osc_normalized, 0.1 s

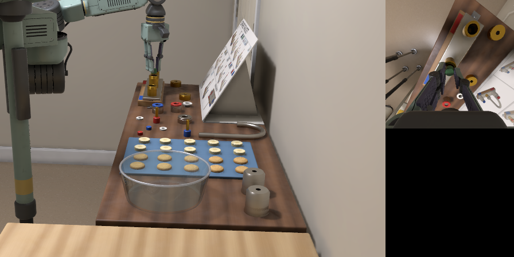R 713 188 107, 0 0 -100, 99 -13 0, 19. Base. Camera -377 -1419 558, 59 74 -33, 79 -61 5

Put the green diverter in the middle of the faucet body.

[0.000, 0.000, -0.012, 0.000, 0.000, 0.000, 0.78, 0.000, 0.000, 0.000]
